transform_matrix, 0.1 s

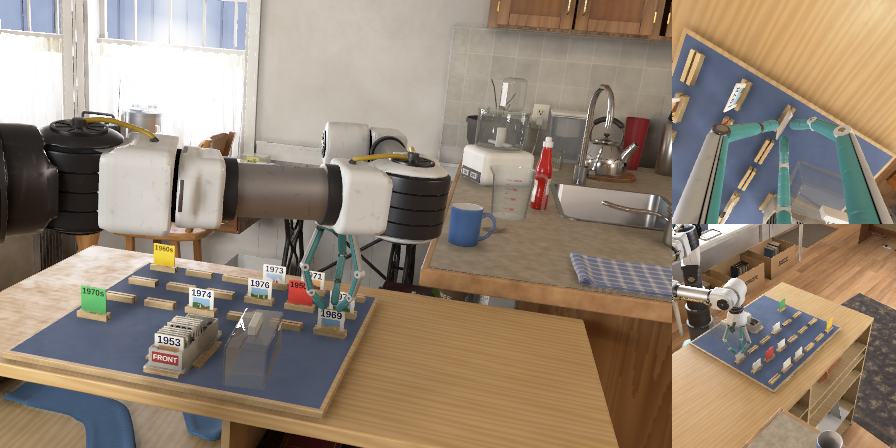R 232 -700 76, 0 0 -100, -71 71 0, 21, tips 0 -16 199, 15 9 200, -15 8 200. Base. Camera -772 -22 561, 80 -54 -27, -54 -84 8
matrix: -0.707 -0.707 -0.003 0.232 -0.707 0.707 -0.004 -0.700 0.005 0.000 -1.000 0.076; gripper: 0.021; thumb: 0.000 -0.016 0.199; index: 0.015 0.009 0.200; middle: -0.015 0.008 0.200
base: 0.000 0.000 0.000

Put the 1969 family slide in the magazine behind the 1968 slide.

matrix: -0.713 -0.701 -0.003 0.230 -0.701 0.713 0.006 -0.699 -0.002 0.006 -1.000 0.067; gripper: 0.010; thumb: 0.000 -0.013 0.199; index: 0.010 0.006 0.200; middle: -0.010 0.006 0.200
